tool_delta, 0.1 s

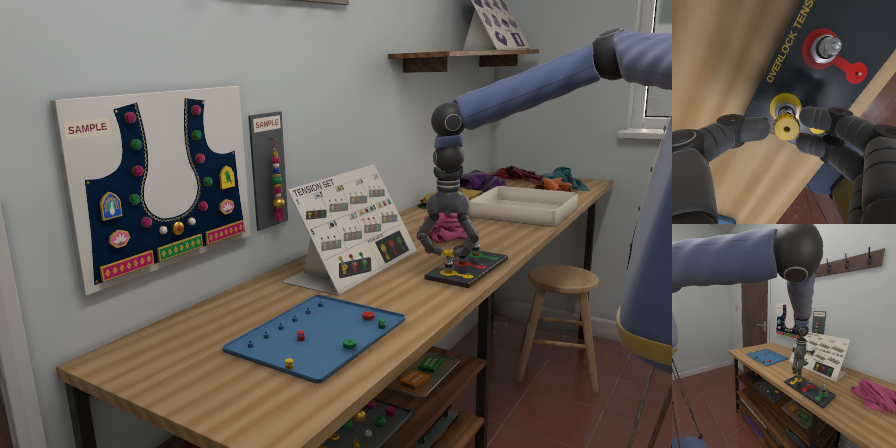R 282 512 1529, 1 100 0, 98 0 -19, 27, tips 0 -25 159, 15 24 160, -15 24 160. Camera 581, -1 26 96, 100 4 0

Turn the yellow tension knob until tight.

R498500500500499451499t500500500i500500500m500499500
